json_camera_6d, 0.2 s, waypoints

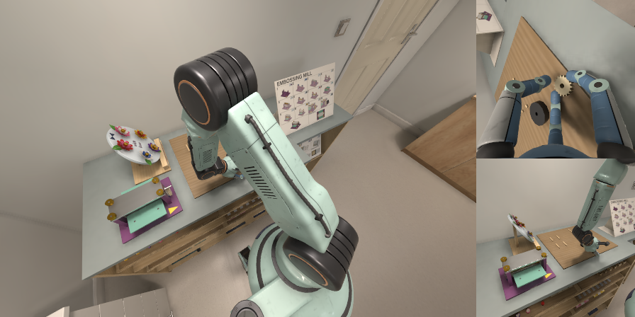R 18 41 773, 55 5 83, -56 76 33, 30, tips 0 -17 147, 26 14 150, -20 12 150. Base. Camera 691, 0 -57 -82
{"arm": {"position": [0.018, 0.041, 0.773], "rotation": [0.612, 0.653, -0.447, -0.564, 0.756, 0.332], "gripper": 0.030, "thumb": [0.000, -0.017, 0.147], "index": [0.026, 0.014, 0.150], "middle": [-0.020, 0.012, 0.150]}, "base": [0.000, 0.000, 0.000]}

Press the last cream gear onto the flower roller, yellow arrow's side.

{"arm": {"position": [0.018, 0.036, 0.767], "rotation": [0.613, 0.651, -0.448, -0.562, 0.757, 0.332], "gripper": 0.015, "thumb": [0.000, -0.018, 0.147], "index": [0.014, 0.009, 0.147], "middle": [-0.020, 0.015, 0.150]}, "base": [0.000, 0.000, 0.000]}
